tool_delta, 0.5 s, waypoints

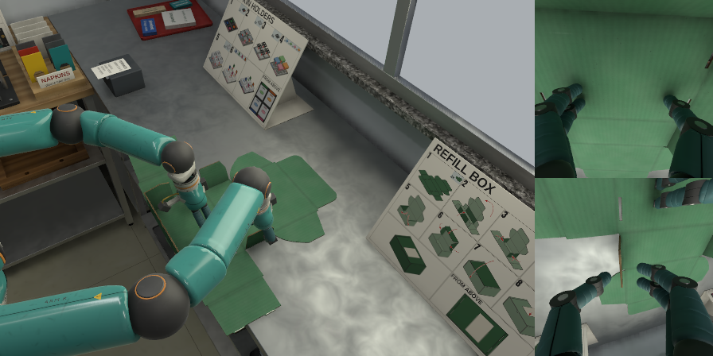R -19 869 682, 6 95 31, -52 -24 82, 35, tips 0 -26 145, 12 26 147, -12 26 147. L -171 929 752, 11 99 6, -52 1 85, 112, tips 0 65 146, 12 -64 146, -12 -64 147. Base. Camera 948, 0 72 70, 100 0 0

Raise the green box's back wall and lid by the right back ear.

R499494529500500499496t500502501i500498501m500499501 L503501521500500500485t500494501i500497501m500500500
